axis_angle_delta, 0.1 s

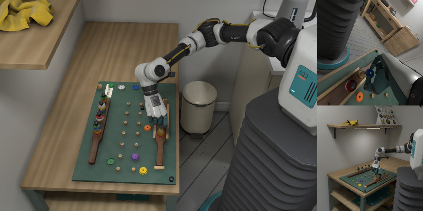R 318 -384 97, 0 0 -100, 17 99 0, 15, tips 17 25 107, 18 66 108, 7 45 64, -10 41 58, -21 41 53. Base. Camera 769 324 1048, -37 -60 -71, -85 53 0

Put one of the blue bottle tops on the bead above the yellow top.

position: -0.9 0.2 -0.4; rotation: 0.12 0.16 0.98 1.6; gripper: 0.0; thumb: 0.0 0.3 -0.2; index: 0.1 -0.6 -0.2; middle: 0.0 0.0 0.0; ring: 0.0 0.0 0.0; little: 0.1 -0.1 0.0
